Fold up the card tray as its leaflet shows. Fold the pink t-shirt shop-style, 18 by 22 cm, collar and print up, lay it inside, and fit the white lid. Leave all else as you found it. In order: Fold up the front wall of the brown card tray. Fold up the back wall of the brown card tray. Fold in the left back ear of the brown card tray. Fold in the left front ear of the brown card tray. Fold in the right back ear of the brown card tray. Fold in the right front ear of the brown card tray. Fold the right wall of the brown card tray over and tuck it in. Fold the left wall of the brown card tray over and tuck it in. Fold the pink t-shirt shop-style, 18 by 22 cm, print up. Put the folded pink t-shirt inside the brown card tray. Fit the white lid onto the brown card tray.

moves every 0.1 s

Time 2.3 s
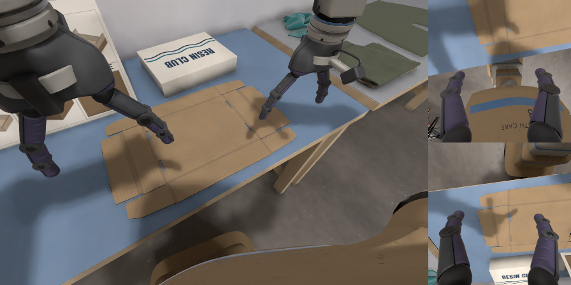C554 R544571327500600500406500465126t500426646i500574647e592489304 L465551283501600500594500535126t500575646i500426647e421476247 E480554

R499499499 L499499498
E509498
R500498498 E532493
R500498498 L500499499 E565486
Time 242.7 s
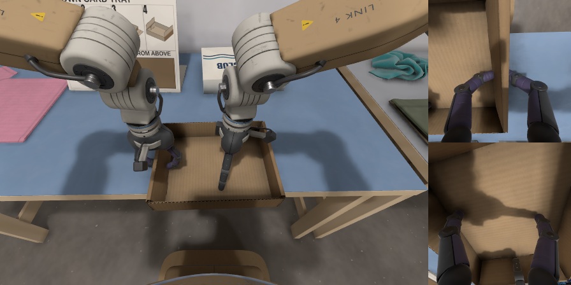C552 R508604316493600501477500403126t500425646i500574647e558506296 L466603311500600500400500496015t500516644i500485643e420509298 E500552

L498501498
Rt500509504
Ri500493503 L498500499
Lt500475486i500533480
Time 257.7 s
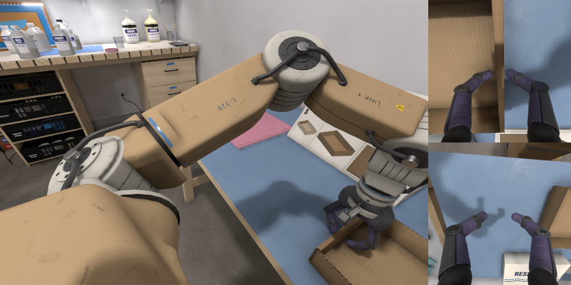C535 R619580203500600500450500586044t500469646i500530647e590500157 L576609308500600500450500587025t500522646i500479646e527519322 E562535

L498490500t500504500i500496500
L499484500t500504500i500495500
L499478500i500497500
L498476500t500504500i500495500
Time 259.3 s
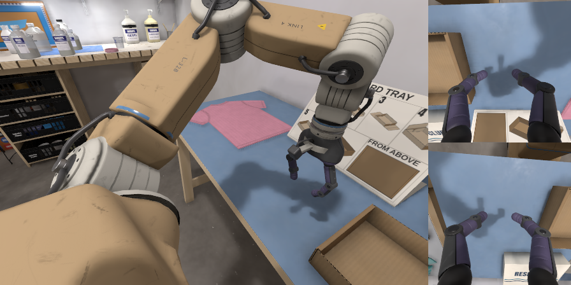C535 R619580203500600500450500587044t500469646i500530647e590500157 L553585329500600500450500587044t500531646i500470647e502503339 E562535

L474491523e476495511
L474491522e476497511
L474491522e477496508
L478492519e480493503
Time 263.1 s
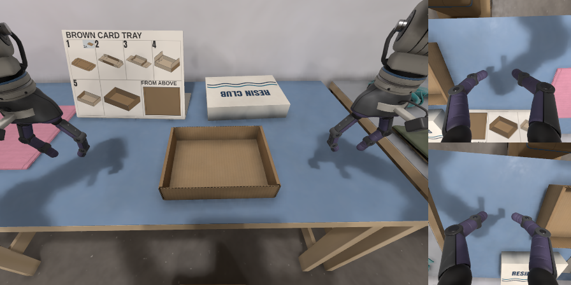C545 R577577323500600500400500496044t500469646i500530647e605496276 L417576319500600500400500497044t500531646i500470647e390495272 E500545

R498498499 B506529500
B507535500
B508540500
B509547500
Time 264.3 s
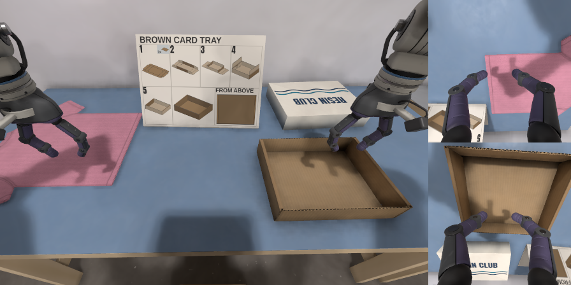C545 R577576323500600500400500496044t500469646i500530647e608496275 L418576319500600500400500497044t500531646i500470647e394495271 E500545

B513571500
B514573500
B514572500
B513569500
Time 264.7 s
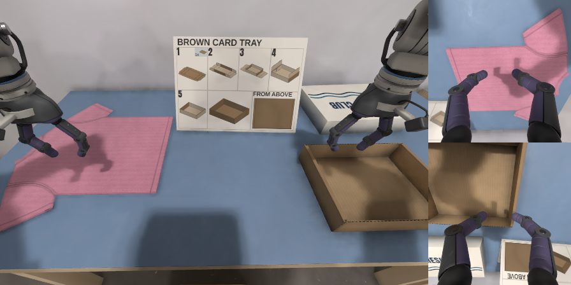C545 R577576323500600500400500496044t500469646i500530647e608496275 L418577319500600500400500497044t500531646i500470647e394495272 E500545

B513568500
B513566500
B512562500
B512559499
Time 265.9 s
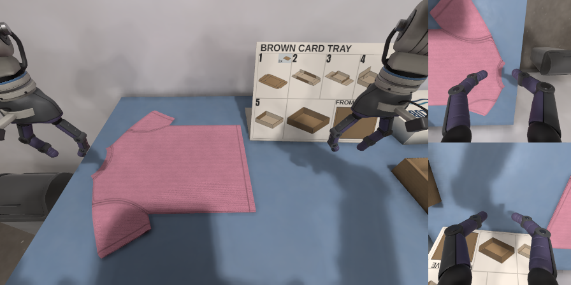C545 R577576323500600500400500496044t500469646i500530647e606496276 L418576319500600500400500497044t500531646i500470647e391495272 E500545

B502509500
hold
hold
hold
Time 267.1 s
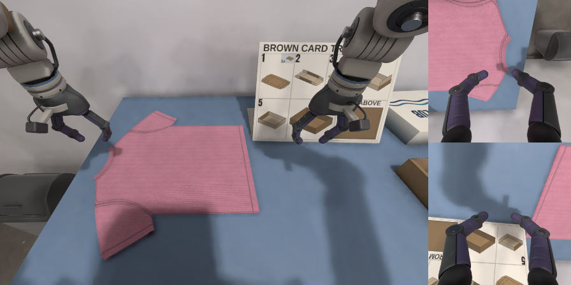C545 R558579332501599512400501497040t500471646i500528647e594497283 L424580335500599517400500497042t500530646i500471647e394498278 E500545

R465503513507500501500t500502500i500498500 L512505528511500500500t500499500i500501500
R465503513507500501500t500501500i500499500e473502510 L512505529511500500500e508513514
R466503514507500501500t500502500i500498500 L512505528510501500500t500499500i500502500
R465503514507501501500t500500499i500499500 L511506528510501500500i500501500
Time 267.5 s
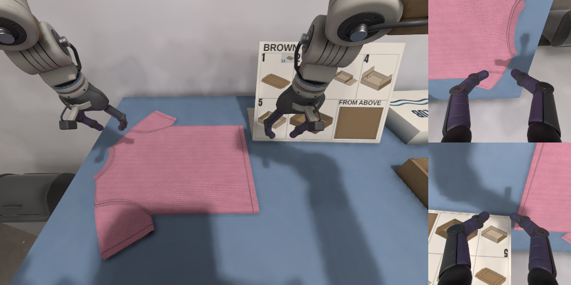C545 R542580338500598521400500498036t500473646i500526647e583498287 L429583349500595531400500498040t500529646i500472647e397502283 E500545

R465503514507501501500t500501500 L512506529511500500500t500499500i500501500
R466503513507500500500 L512505528511500500500
R466503513507500500500i500499500 L512505528510500500500t500499500i500501500
R465503514507500501500 L512505529510500500500
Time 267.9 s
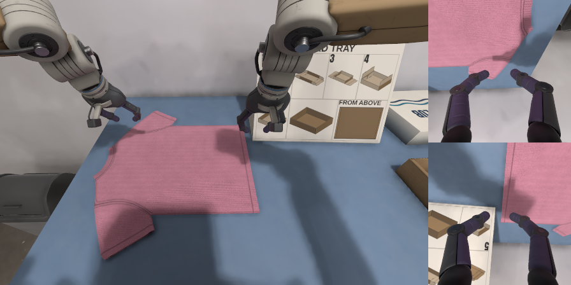C545 R527582345500595530400501499035t500474646i500526647e570501290 L434586362499590544400500498038t500528646i500473647e402506288 E500545

R466504514507500501500t500501500i500498500 L512505529511501500500t500499500i500501500
R471505516507500500500i500499500 L512505528511501500500
R478509518507500500500t500501500i500499500 L511505528510500500500t500499500i500501500
R488513524507500501500 L511507528510500500500
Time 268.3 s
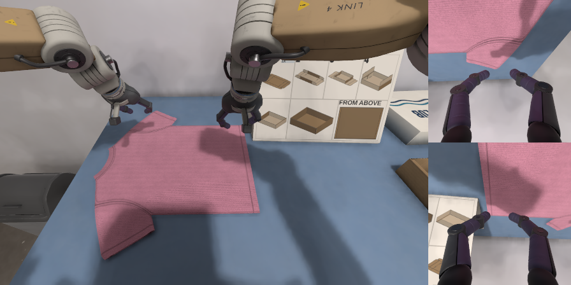C545 R515586353500592539400501499033t500475646i500525647e557506292 L439589375500583556400501499036t500527646i500474647e408512293 E500545

R497517528507500501500 L511509527510500501500
R502520530508500501500 L510512524509501501500
R503521530508500500500 L507516522507501500500e509528511
R503522529506500500500 L504521519505500500500e509531510
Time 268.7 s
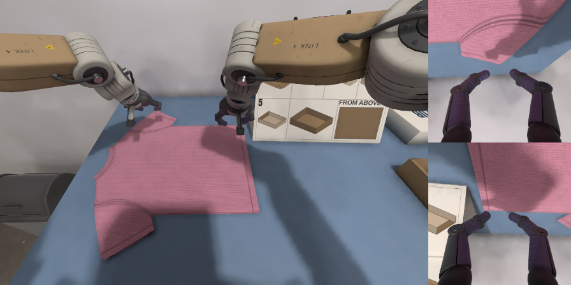C545 R515595367500588547400500499032t500475646i500524647e551516295 L442596386500576565400500499036t500527646i500474646e412521297 E500545

R503523526505500500500e490536507 L502525516504500500500e511530509
R503520519e490533505 L503520512504500500500
R504516511e490525502 L502513508503500500500
R503508505e493517502 L501507503
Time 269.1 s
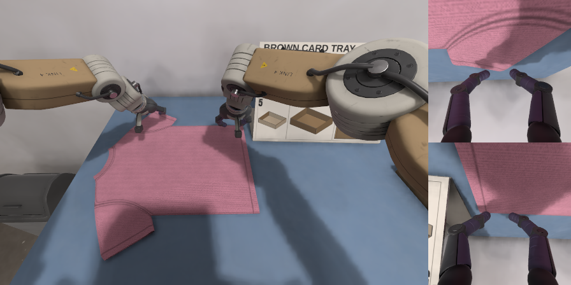C545 R516604375500587550400501499032t500475646i500524647e547528296 L443604392500574568400500499036t500527646i500474646e416530300 E500545

L500501500
hold
hold
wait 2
R502499497
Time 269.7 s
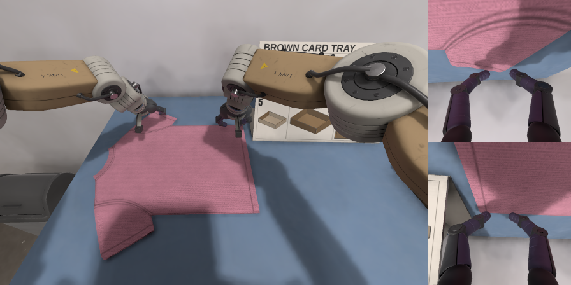C545 R516603375500586550400501499032t500475646i500524647e547529296 L442604392500573568400500499036t500527646i500474646e416530300 E500545

R503500497
hold
R503499497
hold
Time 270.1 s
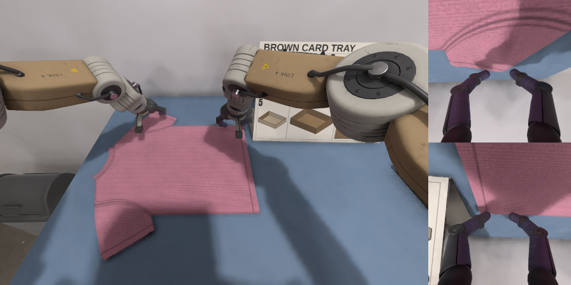C545 R516604375500586550400501499032t500475646i500524647e548529297 L442604392500573568400500499036t500527646i500474646e416530300 E500545

hold
R501499498 L501499498
R501501499 L502500498
R502502499 L504501498
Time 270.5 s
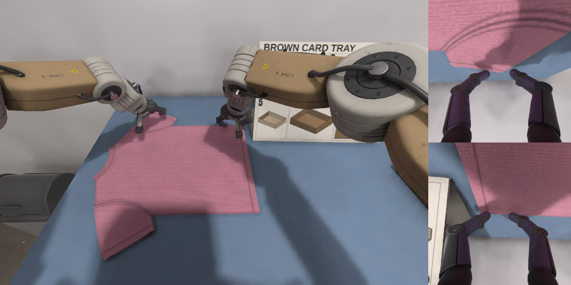C545 R516604375500587550400501499032t500475646i500524647e548529297 L443604392500573568400500499036t500527646i500474646e416531300 E500545

R502502499 L504500498
R502502499 L504500498
R501502499
L501500499
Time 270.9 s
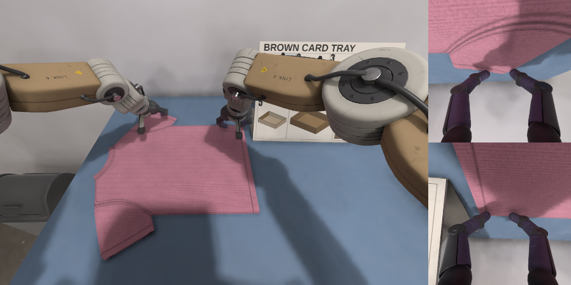C545 R516606376500587550400500499032t500475646i500524647e547530297 L444605392500573568400500499036t500527646i500474646e417531300 E500545

R501501498
R502501499 L501499499
R502501499
Rt500502500i500498500 L501499499t500498500i500502500
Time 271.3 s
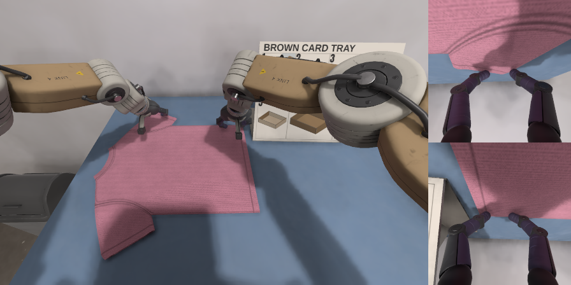C545 R516606376500586550400500499032t500475646i500524646e546531297 L444605392500573568400500499036t500527646i500474646e418532300 E500545

Rt500508498i500490497 L501499500t500494498i500508498
R502501498t500513496i500482494 L501499500t500498500i500502500
R502501498t500513496i500482494 L501499499
Rt500506499i500491498 L500499499t500502501i500497501
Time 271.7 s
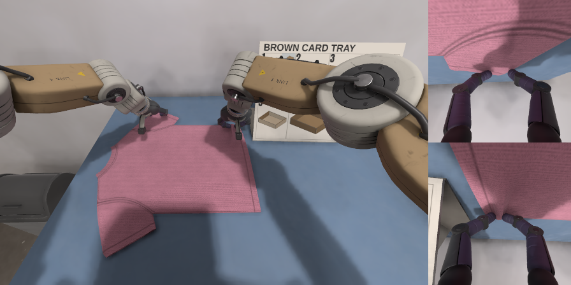C545 R516607376500587550400501499005t500487643i500509642e546532296 L444606392500573568400500499029t500524646i500478646e418532300 E500545

R501500498t500501501i500499502
Rt500498502i500503503
Ri500504503 L501499499
R502501498t500498502 L501500500
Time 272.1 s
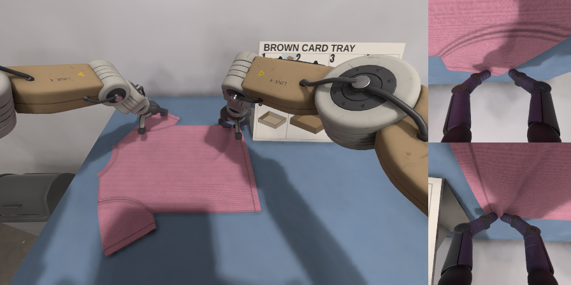C545 R516607377500586550400501499004t500488644i500509644e546532297 L444606393500573568400500499031t500524646i500476646e418532301 E500545

Ri500504502
R502502498
L500499499
Lt500498500i500502500
Rt500495502i500505502 L501499500t500493498i500510497
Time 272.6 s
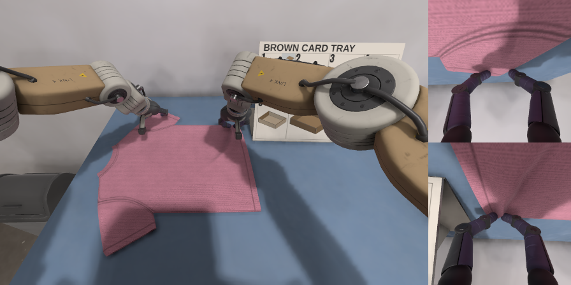C545 R516607377500586550400501499005t500488644i500510644e545532297 L444607393500573568400500499031t500524646i500476647e419533301 E500545

Rt500492502i500509502 L501499500t500488496i500517494
R502501497t500491502i500510502 L501499499t500488496i500517494
Rt500491502i500510502 L501499499t500495499i500507498
R502502497t500492502i500508502 L501499499t500509504i500487505
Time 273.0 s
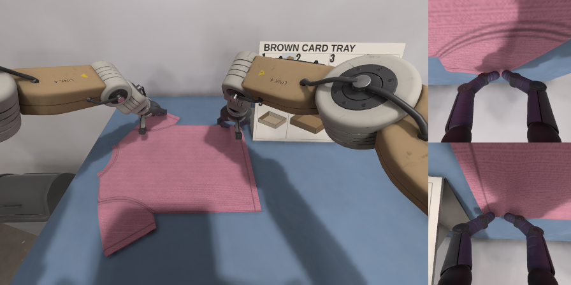C545 R516606377500586551400501499017t500483645i500517645e546532297 L444607394500573568400500499002t500512642i500493641e419533301 E500545

Rt500493502i500507502 Lt500511504
R501498498500500500500i500507502
Rt500494501 Lt500504500
Ri500505501 Li500497501
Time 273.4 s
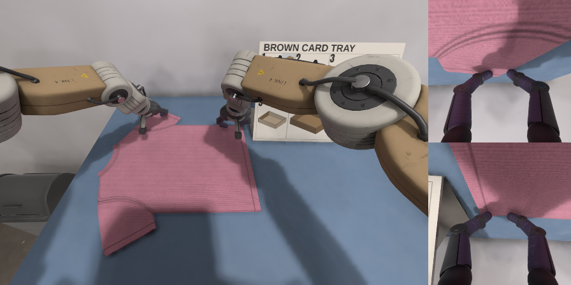C545 R516606377500586551400501499028t500477647i500522647e545532296 L444607394500573568400500499025t500522646i500480646e419533301 E500545

R502500497 Lt500502500
Rt500499500i500503501 Li500497501
Rt500503499i500496499 Lt500499500
Lt500499500
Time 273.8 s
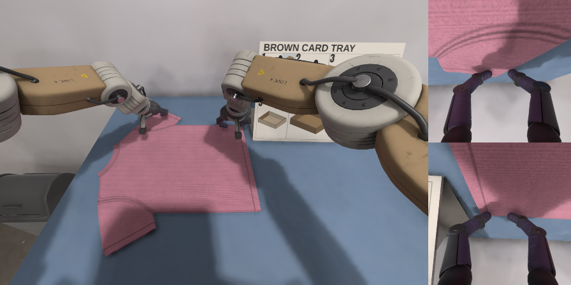C545 R516606377500586551400501499027t500477646i500521646e545532296 L444607394500573568400500499028t500523646i500478647e419533301 E500545

R502500498i500498499
R502500498t500500501i500501500 L501499499i500498500
R502501498t500499501i500503501 L501500500
Ri500503501
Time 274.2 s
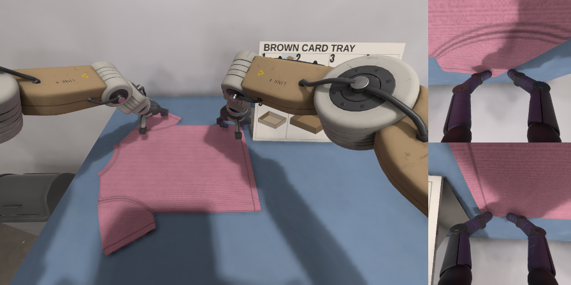C545 R516606377500586551400501499025t500479646i500520646e545532297 L444607394500573568400500499028t500522646i500478646e420534301 E500545

Rt500498500i500503501
Rt500501500i500499500 Lt500498499i500503499
Rt500505499i500494499 Lt500492498i500512497
Rt500509498i500489497 L501500499t500486496i500520493
R502502498t500509497i500488496 L500500499t500486495i500521492
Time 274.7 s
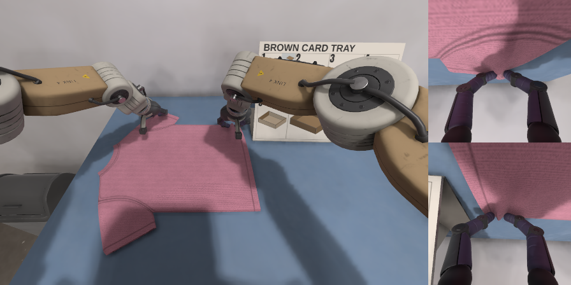C545 R516607377500586551400501499011t500485644i500513644e545532296 L444607394500573568400500499004t500512643i500492642e420534301 E500545

R501501498t500505499i500494499 Lt500492498i500511497
Rt500501501i500500501 L500499499t500500501i500499502
R501500498t500499502i500502502 Lt500503502i500495503
Ri500503502 Lt500502502i500496503
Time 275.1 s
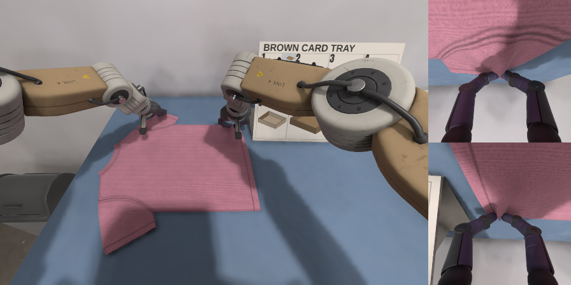C545 R516607378501586551400501499006t500488644i500511644e545533296 L444607394500573568400500499003t500511643i500491643e420534301 E500545

R501501498 L501500500
R501502498t500498501
Ri500502501 Li500498501
Ri500503501
Rt500497501 Lt500502501i500497501
Rt500496502i500505502 Lt500504502i500495502
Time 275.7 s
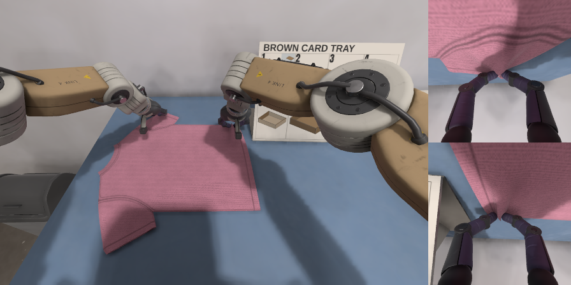C545 R516607378501586551400501499007t500488644i500511644e544533297 L444607395500573568400500499004t500511644i500490645e420534302 E500545

Rt500494502i500507502 Lt500507502i500492502
R501501498t500493502i500507502 Lt500508502i500492502
Rt500492502i500507502 Lt500508502i500492502
Rt500493502i500507502 Lt500507502i500493502
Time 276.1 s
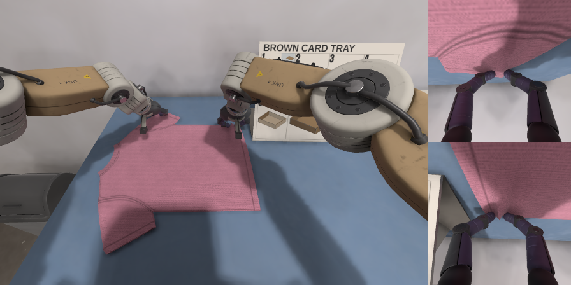C545 R516606378500586551400501499015t500483645i500515645e544533297 L444607395500573568400500499015t500516645i500484646e420534301 E500545

Rt500496502i500505502 Lt500504502i500496502
Rt500500501i500500501
Rt500505499i500493498 Lt500499500i500502500
Rt500509497i500487496 Lt500495498i500508497
Rt500512495i500482493 Lt500491497i500513495
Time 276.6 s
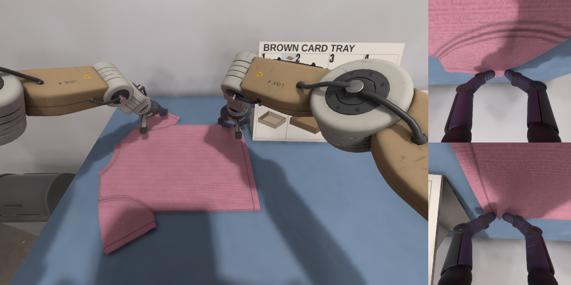C545 R516607378501586551400501500007t500487644i500511644e544533297 L444607395499573568400500499014t500516645i500485646e420534301 E500545

Ri500487495 Lt500489496i500515494
Rt500508497i500488495 Lt500486495i500518492
R501501497i500489496 Lt500488495i500517492
Rt500513495i500482491 Lt500485493i500520489
Rt500516493i500478488 Li500520489
Ri500479489 L501501499t500486493i500519490
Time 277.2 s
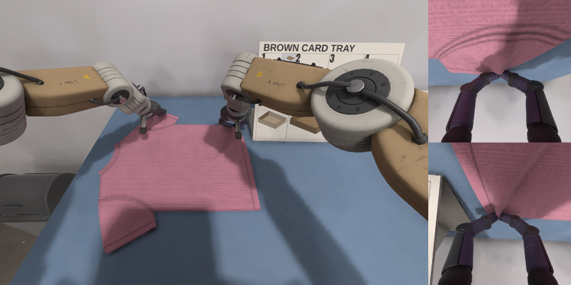C545 R516607378501586551400501499000t500490644i500507643e545533296 L444607395499573568400500499000t500510644i500494643e420534301 E500545

R501502498t500514494i500480490 Lt500486494i500518491
Rt500513494i500482491 Lt500487495i500517492
Rt500512495i500483492
Rt500517491i500476486 Lt500482491i500525486
Rt500519491i500474485
Rt500525486i500466477 Lt500475485i500533477
Rt500526484i500464474 Lt500473484i500535475
R500501497t500526484 Lt500473483i500535474
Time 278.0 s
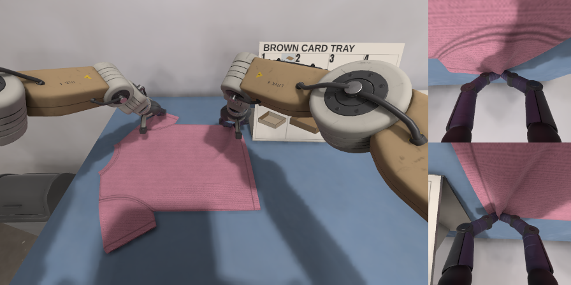C545 R516607378501586551400501499000t500491644i500507644e544533297 L444607395499573568400500499000t500509644i500494643e421535302 E500545

L501501498
R501502498
hold
hold
R501501497
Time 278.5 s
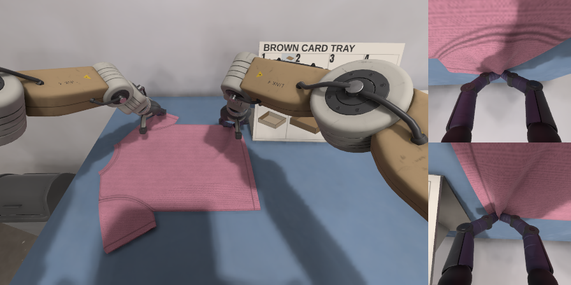C545 R516607378500586551400501499000t500491644i500507644e544533297 L444607395499573568400500499000t500509644i500494643e420534301 E500545

L502501499
hold
hold
L501501498
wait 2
R501499497 L500497496
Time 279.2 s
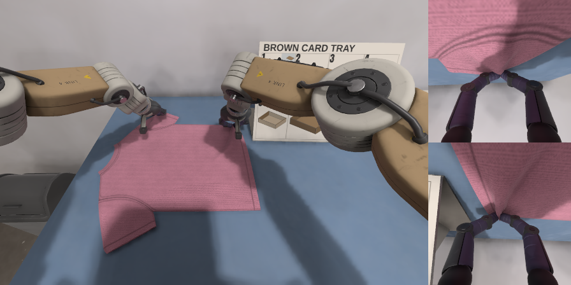C545 R516607378500586551400501499000t500491644i500507644e545533297 L444607395499573568400500499000t500509644i500494643e420534301 E500545

R501496496 L500491494
R502493494500500501500 L499483492
R503490493t500524486i500466477 L500479490t500478487i500530481
R503489492t500519490i500473484 L500479489t500483492i500522488
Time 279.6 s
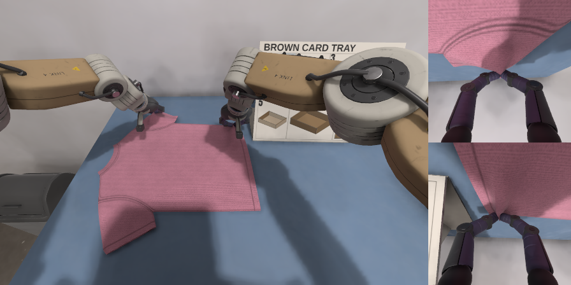C545 R516604376500586551400500499000t500491644i500507644e548530297 L444602392500573568400500499000t500509644i500494643e417530300 E500545

R502491492501499500500t500513494i500481490 L500480488t500489495i500515493
R501491493t500511496i500484493 L500482487
R502491493t500511495 L501483487t500487494i500518491
R501491492i500483492 L501483487t500488495i500516493
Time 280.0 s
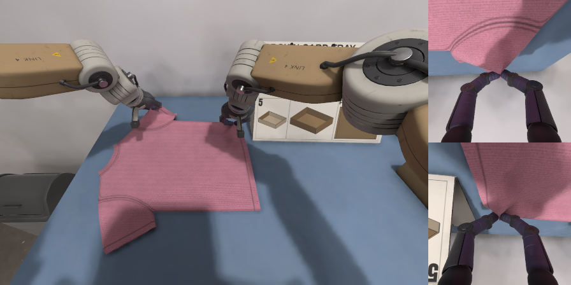C545 R516601374499586552400500498000t500491645i500507644e551525297 L444594387500573568400500499000t500510644i500494644e412524298 E500545

R502491492501500501500t500512494 L500484485
R502492492 L501484485i500516492
R501492492501500500500 L501484485t500487494i500517492
R501493492 L501486485e497489496
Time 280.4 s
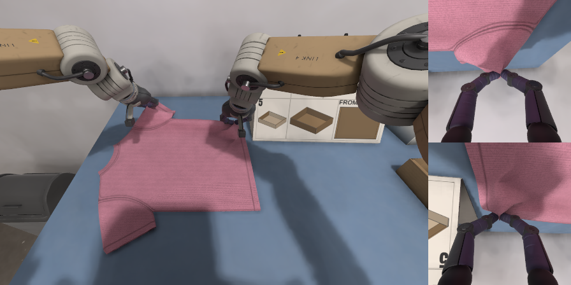C545 R516598371499585553400500498000t500491645i500507644e555522297 L443588381500573568400500499000t500510645i500494644e408519295 E500545

R501494491501500500500 L500487485e497488495
R501494491 L500488484e496490495
R502494492 L501489483e495494496
R501495492501500500500 L501490484t500485493i500519490
